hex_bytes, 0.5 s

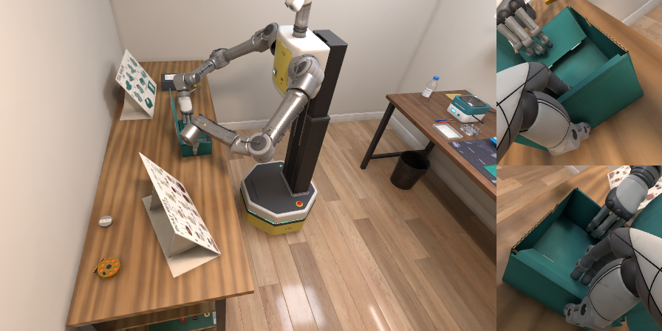R -277 956 1337, 0 100 0, 24 0 -97, 34, tips 15 27 134, 25 75 135, 6 79 136, -11 73 131. L -224 996 1126, 0 100 0, 22 0 -98, 3, tips 18 -46 131, 23 -66 134, 6 -66 133, -12 -66 131. Base. Camera 1022, 4 69 72, 100 -6 0

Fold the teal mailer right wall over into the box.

7FF7D1977800800800C777FE8457F27FE7BA7FE8007C57FC800800800800800800800800800FFF800800800800800800800800800800800800800800800
